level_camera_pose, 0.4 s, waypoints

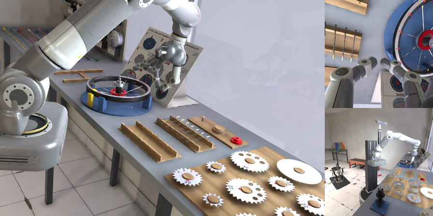R 60 416 1261, -18 98 4, -73 -16 66, 6, tips 0 -16 176, 30 125 157, 0 13 178, -30 125 156. Base. Camera 552, 6 38 92, 99 -15 0
R515604565482598504427484566006t500500500i500500500m500500500r500500500 B500500500

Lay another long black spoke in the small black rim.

R538609537488599507434487574006t500499500
